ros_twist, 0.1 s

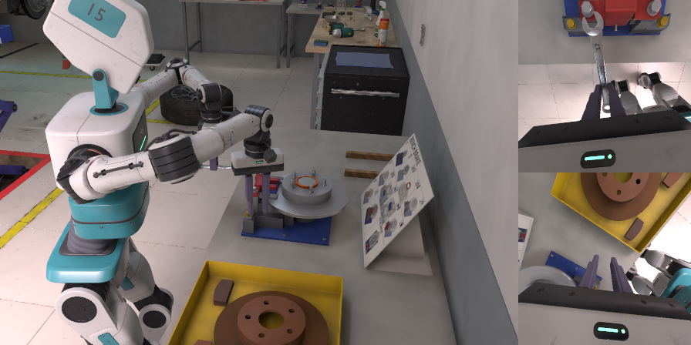R 464 -150 213, 0 0 -100, -98 -17 0, 28. L 333 233 151, 0 0 -100, -11 -99 0, 16. Base. Camera 409 -1257 909, 5 88 -47, 100 -5 0

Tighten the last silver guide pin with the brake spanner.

right_twist: {linear: {x: 0.000, y: 0.000, z: 0.000}, angular: {x: 0.00, y: 0.00, z: 0.00}}
right_gripper: {position: 0.028}
left_twist: {linear: {x: 0.021, y: 0.005, z: -0.037}, angular: {x: 0.00, y: 0.00, z: 0.00}}
left_gripper: {position: 0.000}
cmd_vel: {linear: {x: 0.000, y: 0.000}, angular: {z: 0.00}}
